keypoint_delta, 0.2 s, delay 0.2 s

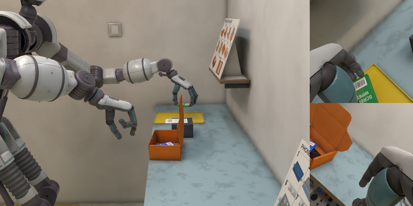R -125 434 1287, 17 99 2, 96 -17 20, 16, tips 22 33 153, 23 84 155, 9 54 93. L 158 517 2059, 1 100 1, -95 1 31, 72, tips 21 -9 153, 30 -101 155, 6 -102 155. Base. Camera 1388, -1 24 97, 100 3 0

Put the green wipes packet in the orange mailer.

R500500500496501499505499501t500500500i500500500m500500500 L455491411518499505481499492t500495500i500504500m500501500 B500500500
